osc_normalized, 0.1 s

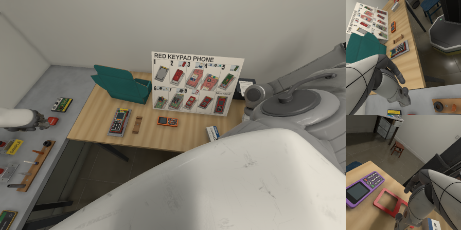R 133 -433 842, 0 0 -100, -85 53 0, 36, tips 13 15 127, 16 87 128, 7 47 80, -11 43 71. L 562 338 958, 29 19 -94, 16 96 24, 2, tips 17 -37 122, 19 -64 124, 7 -47 81, -11 -43 71. Base. Head -29 60. Camera 112 -33 1443, 43 -24 -87, -48 -87 0

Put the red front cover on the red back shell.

[0.001, 0.004, -0.038, 0.000, 0.000, 0.000, 0.31, 0.000, 0.000, 0.000, 0.000, 0.000, 0.000, 0.000, 0.000, 0.000, 0.000, 0.000, 0.000, 0.000, 0.000, 0.000, 0.000, 0.000, 0.000, 0.95, 0.000, 0.000, 0.000, 0.000, 0.000, 0.000, 0.000, 0.000, 0.000, 0.000, 0.000, 0.000, 0.000, 0.000, 0.000, 0.000, 0.000]
